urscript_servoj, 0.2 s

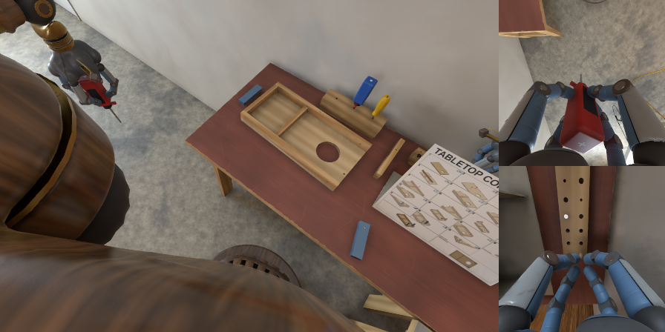R joints 55 78 -106 57 89 -70 66, 758 -580 100, 0 1 -100, 48 -88 -1, 17, tips 0 -18 179, 19 0 179, 0 19 179, -19 0 179. L joints 107 94 -101 113 87 -79 34, 398 695 288, -2 4 -100, -89 -46 0, 35, tips 0 27 176, 27 -5 175, -8 -28 175, -27 5 176. Torso joints 452. Base. Camera 93 26 876, 41 18 -90, 41 -91 0
servoj([0.9519, 1.3619, -1.8478, 0.9975, 1.5492, -1.2269, 1.1494]) # right
rq_move(232) # right
set_thumb([0.000, -0.018, 0.179]) # right
set_index([0.019, 0.000, 0.179]) # right
set_middle([0.000, 0.019, 0.179]) # right
set_ring([-0.019, 0.000, 0.179]) # right
servoj([1.8608, 1.6462, -1.7588, 1.9671, 1.5244, -1.3866, 0.5857]) # left
rq_move(210) # left
set_thumb([0.000, 0.027, 0.176]) # left
set_index([0.027, -0.005, 0.175]) # left
set_middle([-0.008, -0.028, 0.175]) # left
set_ring([-0.027, 0.005, 0.176]) # left
set_torso([0.452])
set_base([0.000, 0.000, 0.0000])

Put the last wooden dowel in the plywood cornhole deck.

servoj([0.9556, 1.3593, -1.8506, 1.0054, 1.5384, -1.2165, 1.1591]) # right
set_middle([0.000, 0.018, 0.179]) # right
servoj([1.8619, 1.6474, -1.7570, 1.9682, 1.5259, -1.3874, 0.5856]) # left
rq_move(229) # left
set_thumb([0.003, 0.005, 0.162]) # left
set_index([-0.011, -0.001, 0.147]) # left
set_middle([0.013, -0.002, 0.160]) # left
set_ring([-0.019, 0.008, 0.173]) # left
